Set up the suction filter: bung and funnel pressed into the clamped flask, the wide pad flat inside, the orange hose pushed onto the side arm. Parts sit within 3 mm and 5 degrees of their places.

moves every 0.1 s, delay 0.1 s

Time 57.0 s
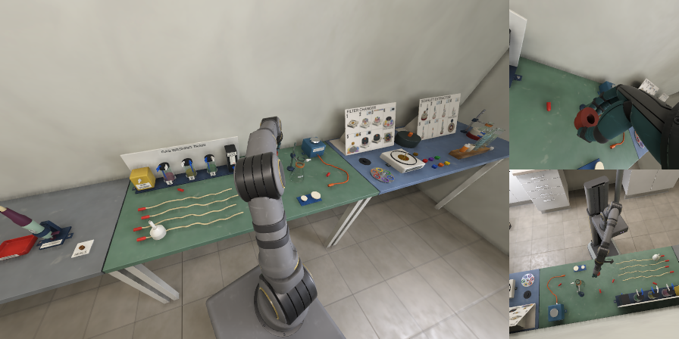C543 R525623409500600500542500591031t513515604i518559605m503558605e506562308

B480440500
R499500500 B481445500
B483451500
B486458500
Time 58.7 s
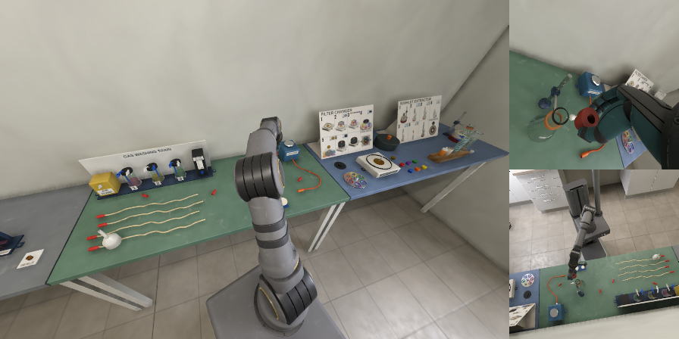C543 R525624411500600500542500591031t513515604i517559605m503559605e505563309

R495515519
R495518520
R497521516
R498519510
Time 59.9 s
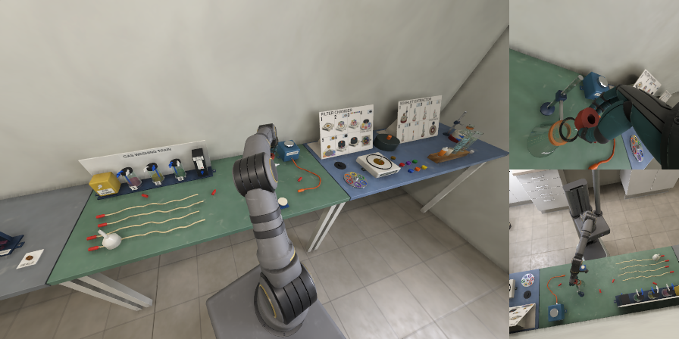C543 R523634418500600500542500591032t511515604i517559605m503559605e504570317

R499503498
R497506496
R495510495
R495512495t502514498
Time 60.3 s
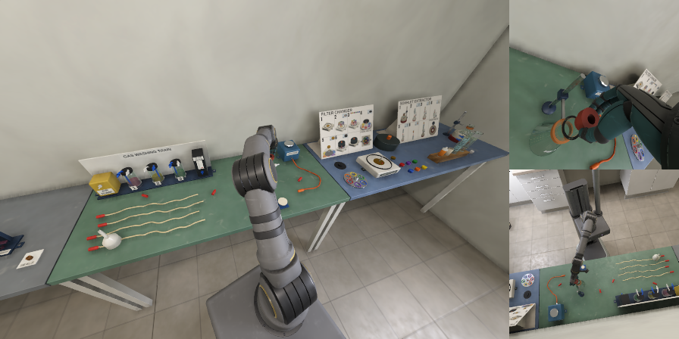C543 R522636417500600500542500591032t511515604i517559605m503559605e503570317

R496513497
R498513498
R500512500
R500510500
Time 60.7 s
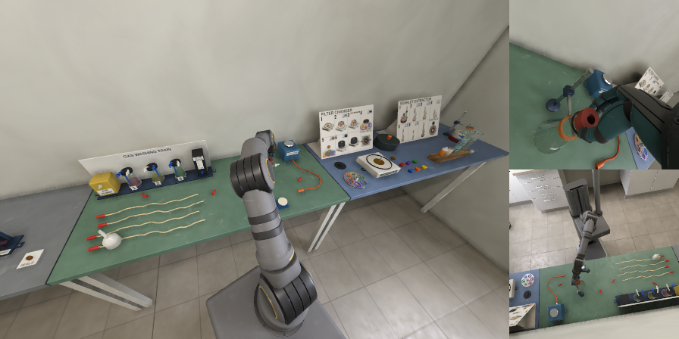C543 R521641416500600500542500591033t512514605i517560605m503559605e502570317

R500506500
R500502500
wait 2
Rt500507499i500496499m501497499
Rt500501500i500499500m500499500
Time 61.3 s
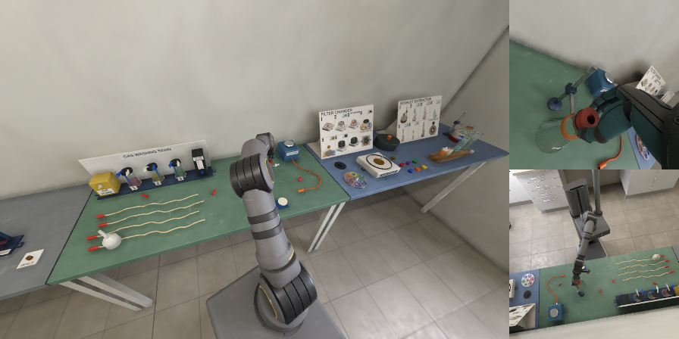C543 R521643416500600500542500591033t512514605i517560605m503559605e502571318

R500500499t500499500i500501500m500501500
Rt500499500i500502500m500502500
Rt500498500i500502500m500502500
R500499500t500497500i500502500m500503500
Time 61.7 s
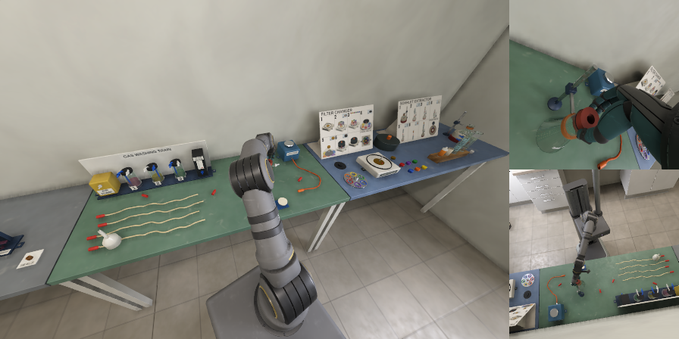C543 R521643416500600500542500591037t512512605i518562605m503561605e501571317

Rt500495500i500507500m500508500
Rt500498500i500506500
hold
hold
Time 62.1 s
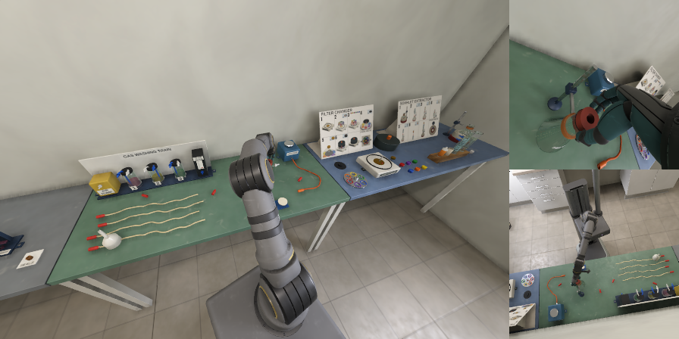C543 R521643416500600500542500591047t512508605i518568605m503569605e501571317

R500499500
R499496500m501500500
R499493499
R500489499
R500489500
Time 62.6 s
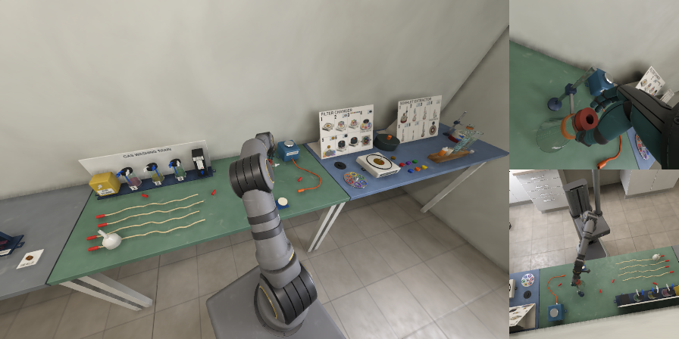C543 R520641416500600500542500591048t512509605i518569605m504569605e502570317

R500493501500499500500
hold
hold
hold
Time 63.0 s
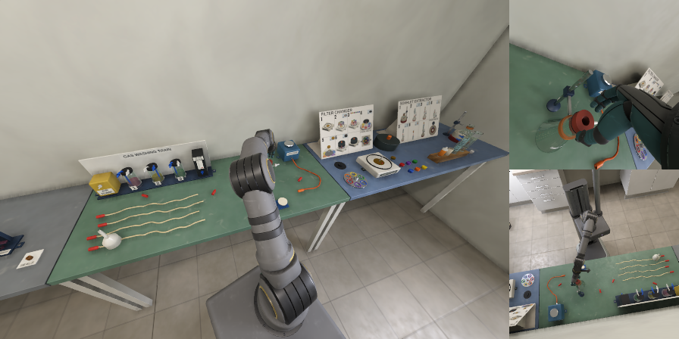C543 R520639416500600500541500591048t512509605i518569605m504569605e502570316

R500499500t500505500i500494500m500494500
Rt500511500i500489500m500489500
Rt500512500i500488500m500488500
R501499500t500511500i500495500m500495500
Rt500504500i500495500m500495500
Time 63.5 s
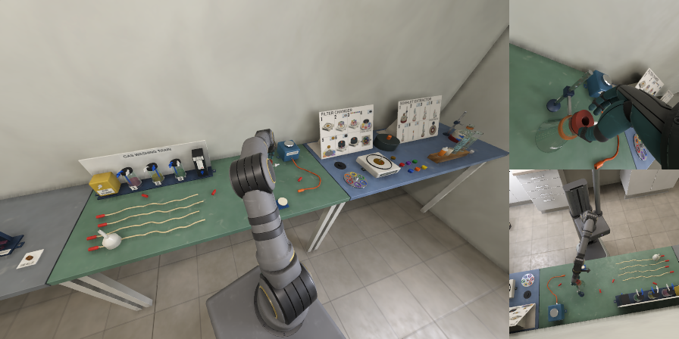C543 R520639416500600500541500591027t512519605i518558605m504558605e502569316

Rt500502500i500499500m500499500
R500500500t501510497i500493498m500495499
Rt500502500i500498500m500498500
R500501500t501509498i500494499m500497499
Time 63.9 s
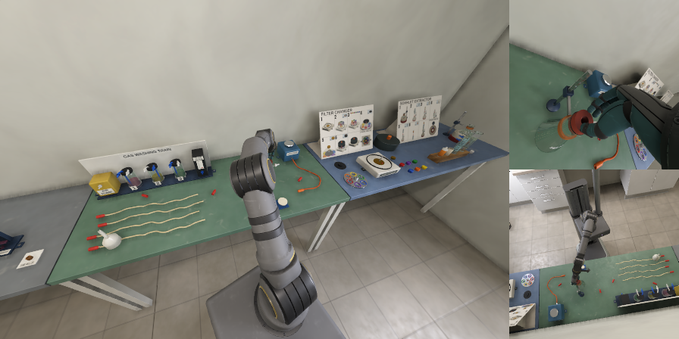C543 R521639416500600500541500591015t513526604i518553604m504555605e502569316

R500502500t500497501i500502501m499500500
R500504500
R500505500i500503501m500501501
R500506500
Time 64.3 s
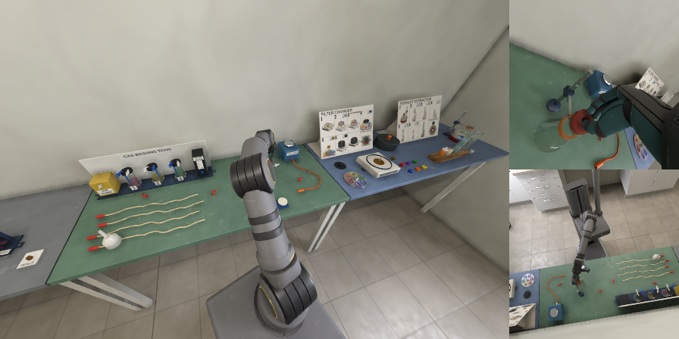C543 R521639416500600500541500591015t513526604i518553605m503554605e502570316

R500508500
R500511500
R500513500
R500515500t499498500i500501500
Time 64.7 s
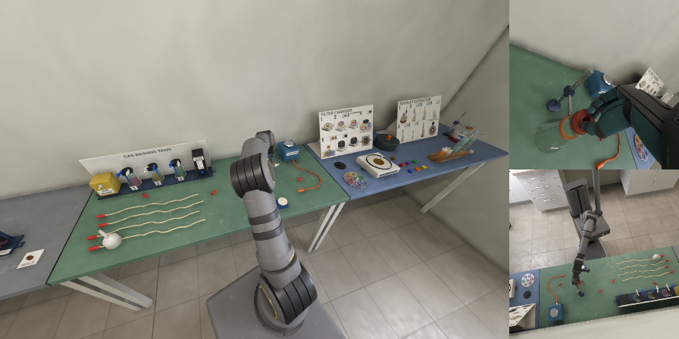C543 R521640416500600501541499591016t513525604i518554605m503554605e502570317

R500516500
R500516500
R500515500t499498501
R500512500
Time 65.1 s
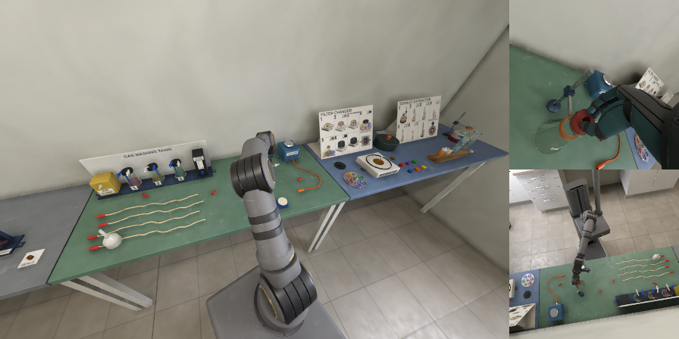C543 R521640417500600502541499591016t513525604i518554605m503554605e502570318

R500509500t500505499i500497499m500498499
R500507500t501511497i499493498m500496499
R500504500t501513496i499491497
Ri500494498m500497499
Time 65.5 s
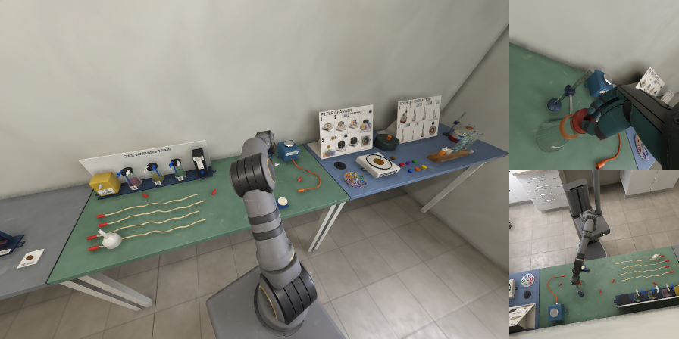C543 R521640416499600500541500591010t513528603i517550604m504552604e502570317

Rt500505499i500498500m500499500
Rt499489504i501508503m500506503
Ri501510503m500507503
Ri501511503m500508503
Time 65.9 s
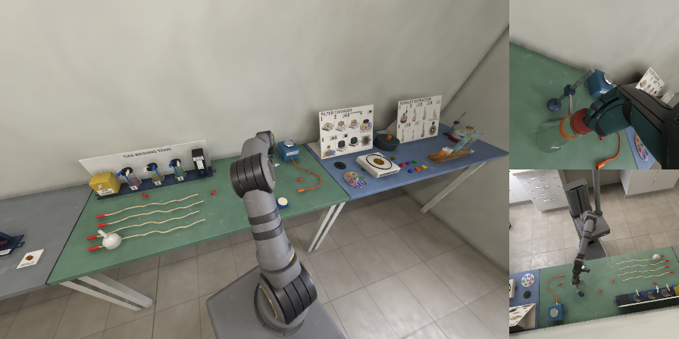C543 R521640416500600501541500591007t513532603i518550604m504552604e502570317

R500502501t499490502i500510502m500507502
R500497501t499484501i500515501m500513501
R498491500t500477500i500521500m500519500
R490483497500499501500t500476499i500520499m500524499
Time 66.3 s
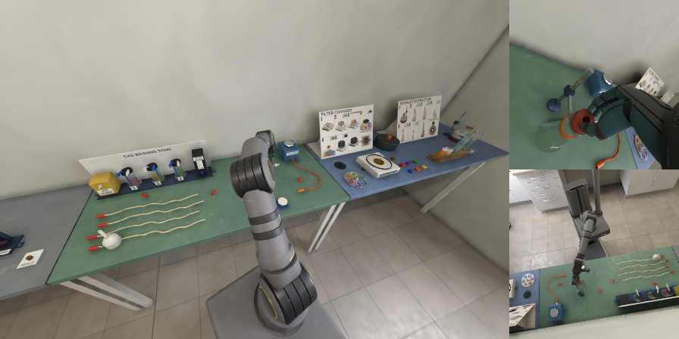C543 R520639416500600500541500591037t512516605i518566606m504565606e502569316

R478479492500498503500t500483499i500514499m500515499
R463486486500496505500t500486500i500511500m500511500
R450497482501494506500t500487499i500509500m500511500
R442506479501493507500i500508499
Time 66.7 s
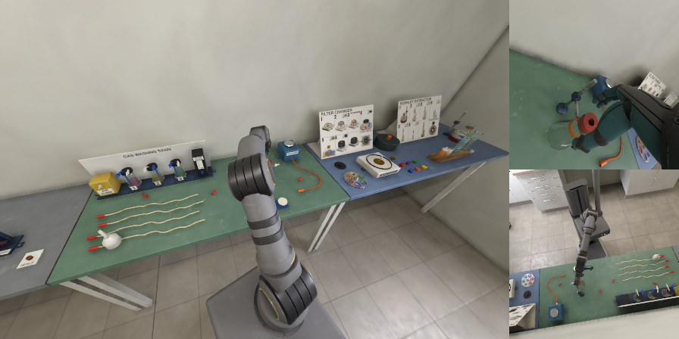C543 R508634411495600501537501593077t513494604i518584605m503584605e500565310

R440509477501493507500
R441509476500493508500
R441509475501493508500
R442510475501494509500
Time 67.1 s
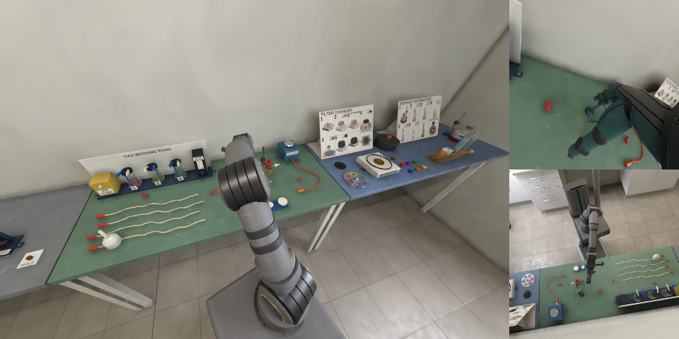C543 R486637403485599501528503596081t513490603i518589604m503589605e497563303

R442511474501494510500
R443511473500495510500
R444511472500495511500
R444511471500495511500
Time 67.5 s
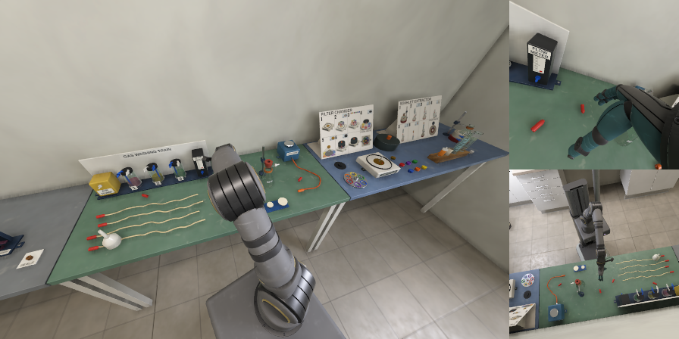C543 R464641392473596501521505598081t513490603i518589604m503589605e494562298

R445512470501495511500
R445512469501495512500
R446513469501496512500
R447513468501496513500
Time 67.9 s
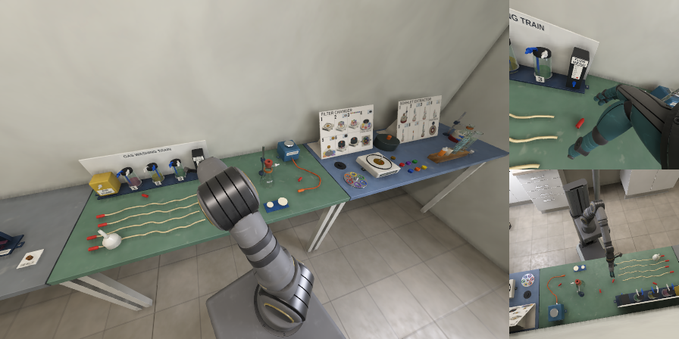C543 R443646381459591500514507599081t513490603i518589604m503589605e491562295

R448514467501496513500
R448514466501496514500
R449514465501497514500
R449514464502497515500
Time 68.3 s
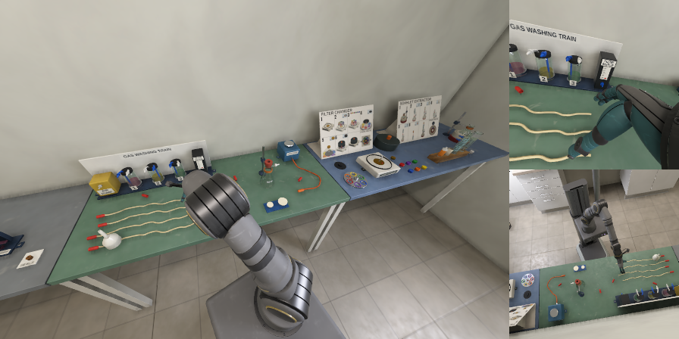C543 R423651368444583499508507599081t513490603i518589604m503589605e486564292

R450515463502497515500
R451516463502498515500
R452516462502498515500
R452517461502498516500
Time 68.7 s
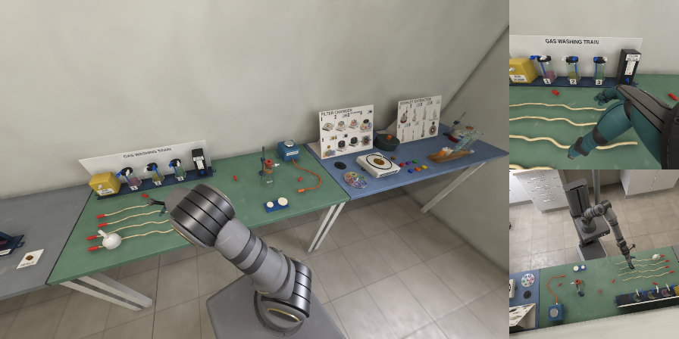C543 R404656354430571499504505600081t513490603i518589604m503589605e479569290

R452517460503498516500
R453517460503499517500
R455517460503499517500
R460515464502499515500
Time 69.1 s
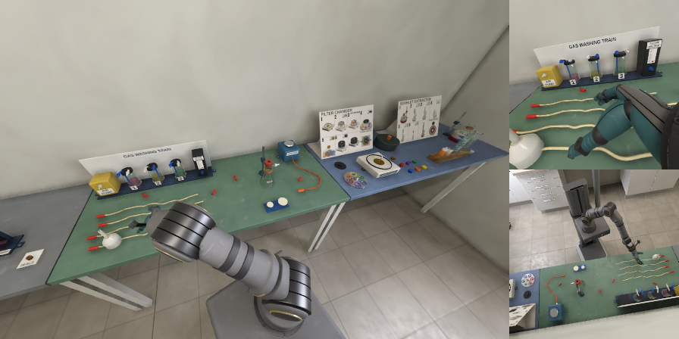C543 R386662339416555500502502600081t513490603i518589604m504589605e469579287

R467513469502499513500
R476510478502499510500
R484507485501499507500
R492503493
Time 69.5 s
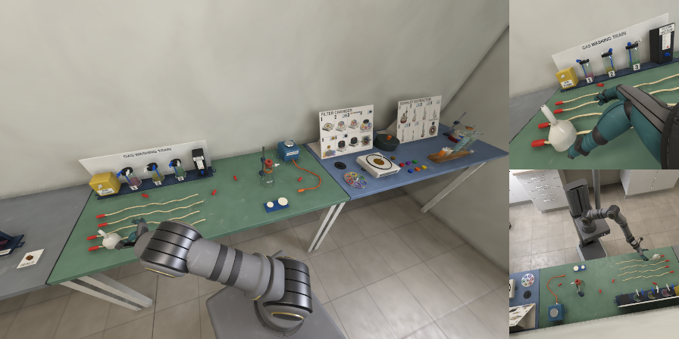C543 R375666330410543500500500600081t513490603i518589604m504589605e464587284

R497500497
hold
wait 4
R501499502
hold
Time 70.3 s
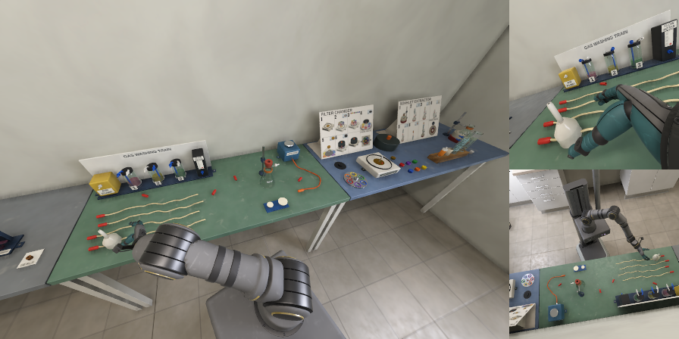C543 R374666329409542500500500600081t513490603i518589604m504589605e463588284

hold
hold
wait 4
R496503501t500504501i500497501m500496500
R490507501
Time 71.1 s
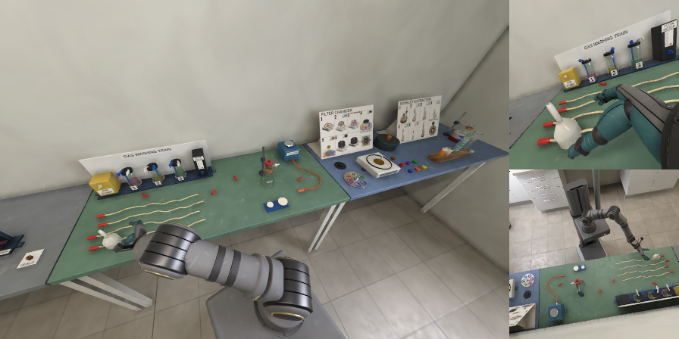C543 R374666329409542500500500600081t513490603i518588604m504589605e463588284

R482514501500501500500t500503501
R477518501
R473519501
R473518501
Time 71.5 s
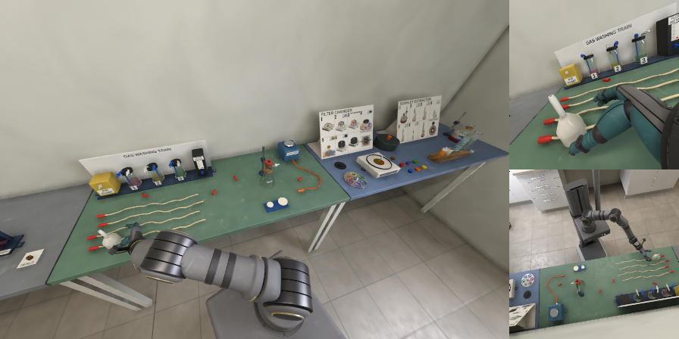C543 R367672330409542501501500600080t513493604i518586605m504586605e460595284

R474515501
R476512501501500500500
R480509501
R485506501
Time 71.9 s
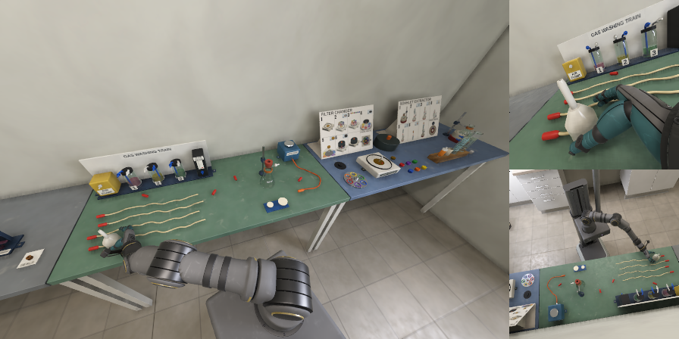C543 R356678330410543501501499600080t513493604i518586605m504586605e457610285

R492503501
hold
hold
hold
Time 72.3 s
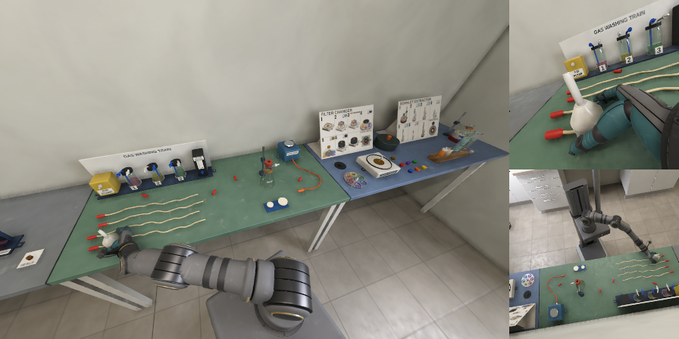C543 R354679330409542501501499600080t513493604i518586605m504586605e457614285

Rt500506500i500494500m500495500
hold
Rt500505500i500495500m500495500
Rt500505500i500495500m500495500
Rt500505500i500495500m500495500
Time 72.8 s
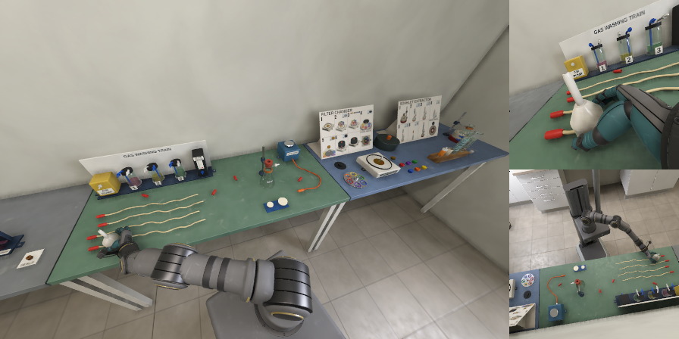C543 R354679330409542501501499600066t513500604i518578605m504579605e457614285

Rt500505500i500495500m500495500
Rt500505500i500495500m500495500
Rt500505500i500495500m500495500
Rt500505500i500495500m500495500
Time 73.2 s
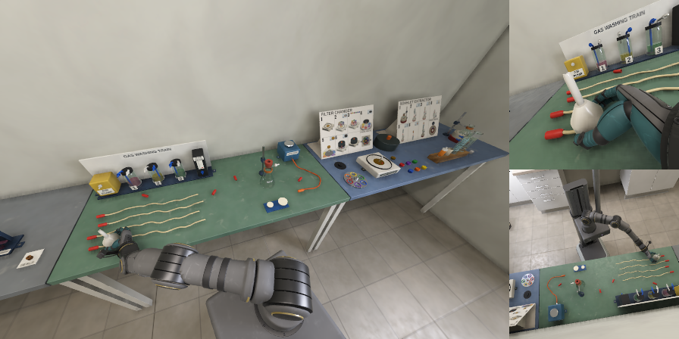C543 R354679330409542501501499600054t513506604i518572605m504573605e457614285

Rt500499500i500499500m500495500
Rt500499500m500498500
Rt500508500i500495500
Rt501518499i500490500m500497500
Rt501524497i499487499m500494499
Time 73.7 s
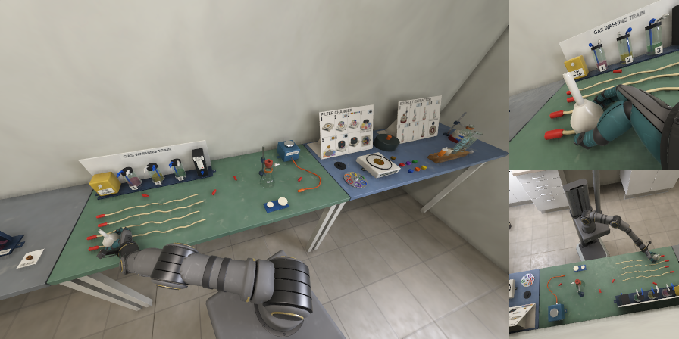C543 R354679330409542501501499600052t513506605i518570605m504571605e457614285

R501496500t501522497
R501490500i499485498m500492499
R502479501i500485498
R504468502502501499500
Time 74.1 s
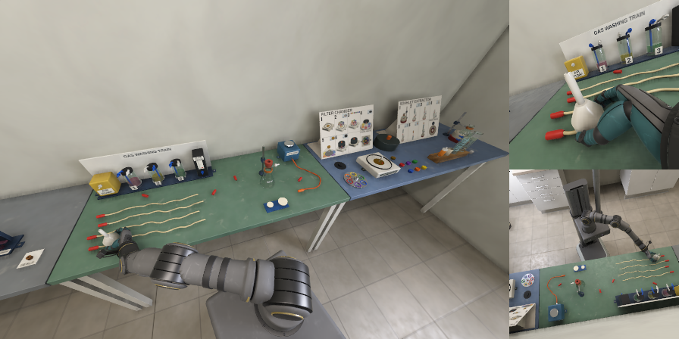C543 R354678330409542501501499600050t512508605i517570606m503571605e457612285

R513459506506502494500e506460491
R525455512513503488500e509453487
R536455518518504484500e514451485
R543457521522505481500
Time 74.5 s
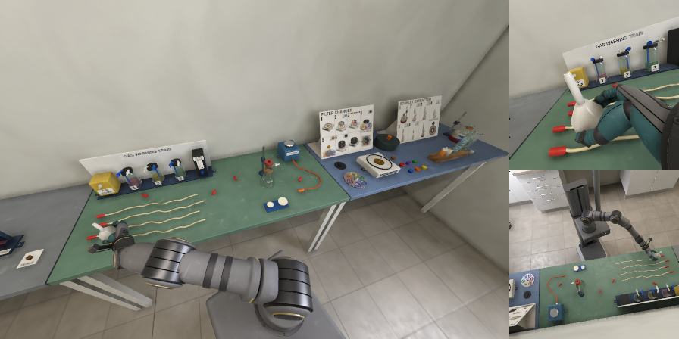C543 R360663333414550508503489599050t512508605i518570605m504570605e460594281

R546461523524505479500
R548463524524506478500
R549465524524506478500
R549467524523506478500
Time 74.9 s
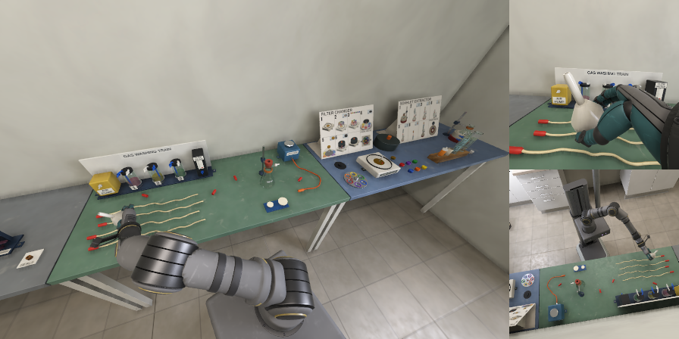C543 R375650340428563527502463593050t512508605i518570605m504570605e465583277

R549469525522505478500
R550470526522505477500
R551472526521505477500
R552475526520506478500e516483494
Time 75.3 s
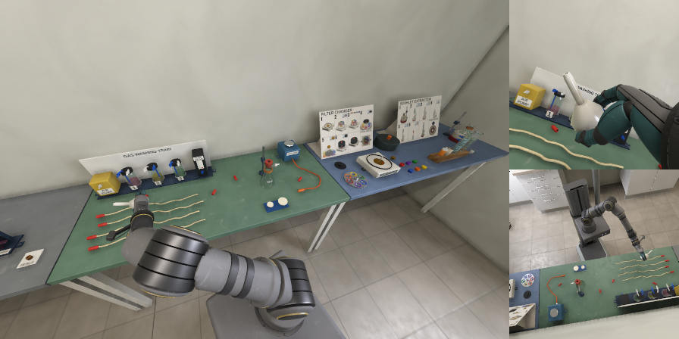C543 R396637351452570553492436576050t512508605i518570605m504570605e474571275

R552477526520506478500
R552478527519505478500t503522497
R552480527518505477500
R553482527518505477500
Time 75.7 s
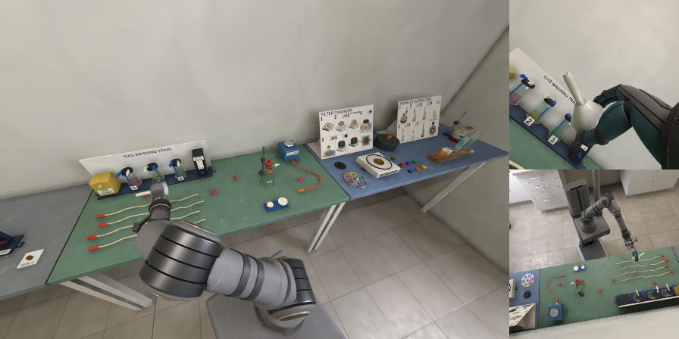C543 R416629361475564573476423559050t513508605i518570605m504570605e480566274

R553483527518505477500
R554484528517505477500
R554486529516505477500e505496503
R554487529516505477500
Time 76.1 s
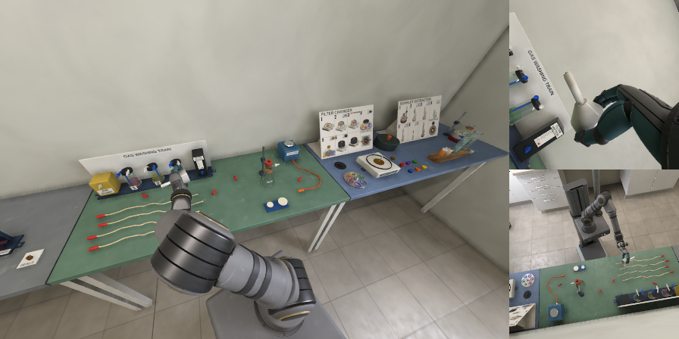C543 R436622372497550587456422544050t514508605i518570605m504570605e484563275

R554489528516505476500
R555489528516505476500
R555491529515505476500t500522497
R556492529514505476500
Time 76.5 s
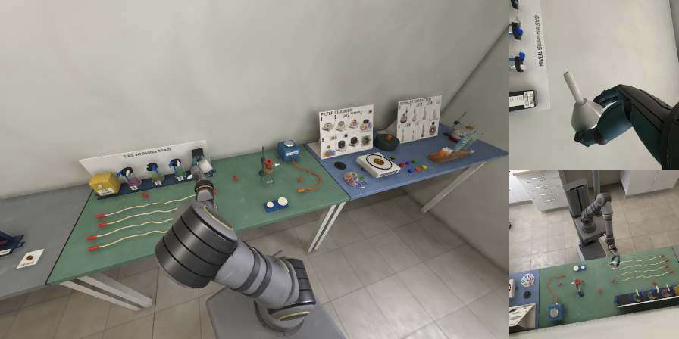C543 R457617382515529595435431531050t514508605i518570605m504570605e482564278

R556494530514505476500
R557495530514505476500
R556497530514505476500
R556499530513505476500
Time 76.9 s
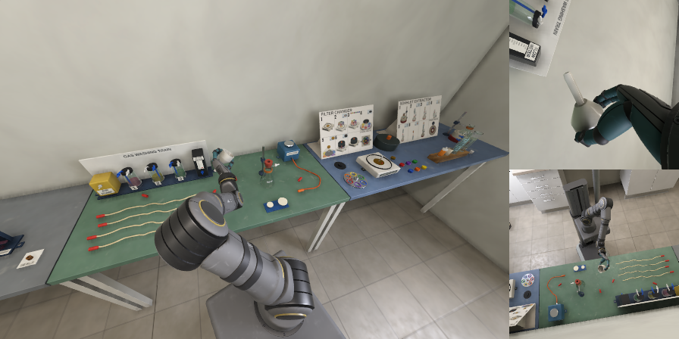C543 R475615392525507596420446525050t513508605i518570605m504570605e478569284

R557501530512505476500
R558503530511505476500e490540548
R558504530511505475500
R557505529511504475500
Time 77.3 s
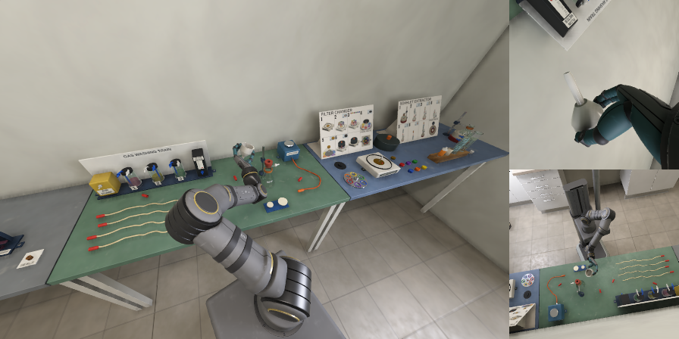C543 R499614404530480593407473524050t513508605i518570605m504570605e472585304

R554506527510504477500
R547509524509504481500
R533512517506503486500
R518514509
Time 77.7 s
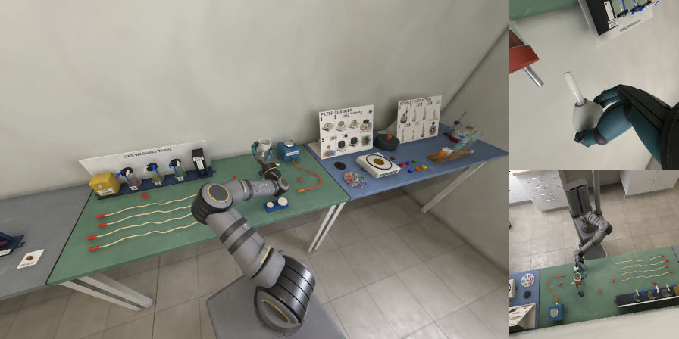C543 R518616414526460588404497527050t513508605i518570605m504570605e478599321

R506511503
R502506500
hold
R500500500
